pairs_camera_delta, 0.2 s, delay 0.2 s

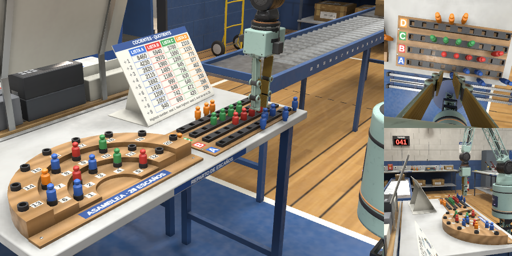R 222 -87 1601, -2 93 38, 64 -28 71, 34. Base. Camera 1487, 0 -92 -39

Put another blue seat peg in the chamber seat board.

position x=+18 y=+6 z=+13 rotation rx=+0.6 ry=+0.5 rz=-1.0 | base forward=+0 left=+0 turn_left=+0.0
